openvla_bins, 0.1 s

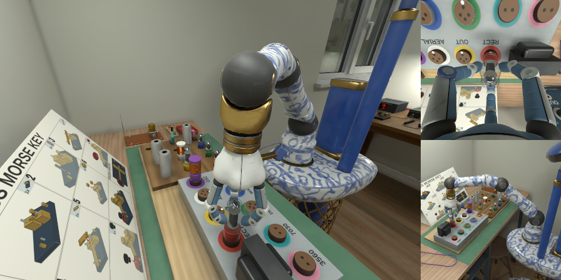R 47 143 371, -2 90 44, -8 44 -90, 32, tips 0 -25 145, 20 13 145, -21 12 145. Base. Camera 434, 1 -90 -44

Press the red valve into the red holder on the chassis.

128 128 128 128 128 128 32 128 128 128 128 128 128 128 128 128 128 128 128
